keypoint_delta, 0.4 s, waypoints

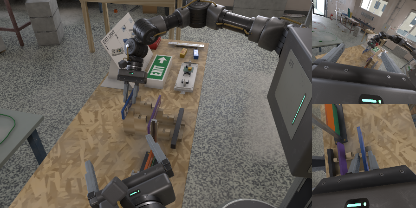R -111 617 806, -14 80 -58, -97 0 23, 25. L -68 365 310, -36 7 93, 91 -18 37, 110. Base. Camera 1570, 0 62 78, 100 1 0

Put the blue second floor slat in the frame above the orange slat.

R500500500475501506524500494 L500500500 B500500500
